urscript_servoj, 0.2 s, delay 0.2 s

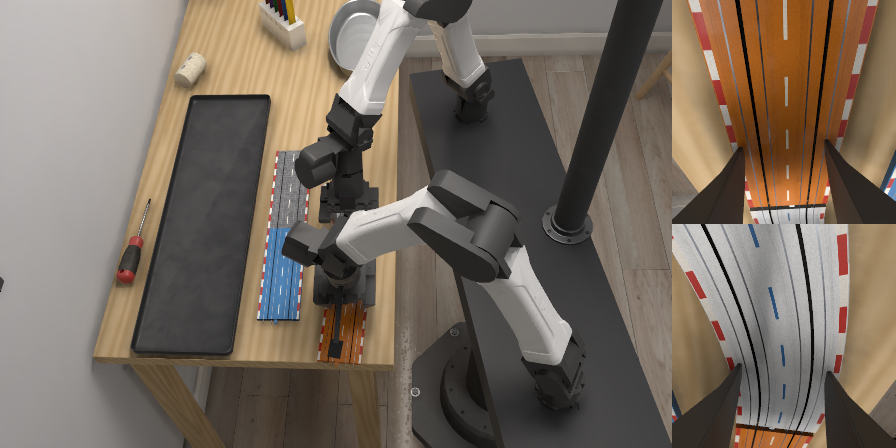R joints 31 19 125 24 75 -49, 332 -122 20, 5 33 -94, -99 14 0, 58. L joints 35 30 108 32 71 -64, 366 68 20, -5 -36 -93, 99 -17 1, 56. Camera 372 696 1180, -1 -57 -82, -99 12 -8
servoj([0.5441, 0.3328, 2.1763, 0.4127, 1.3114, -0.8552]) # right
rq_move(58) # right
servoj([0.6033, 0.5231, 1.8812, 0.5665, 1.2439, -1.1136]) # left
rq_move(66) # left

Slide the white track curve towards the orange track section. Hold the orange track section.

servoj([0.5490, 0.3442, 2.1605, 0.4190, 1.3105, -0.8477]) # right
rq_move(65) # left
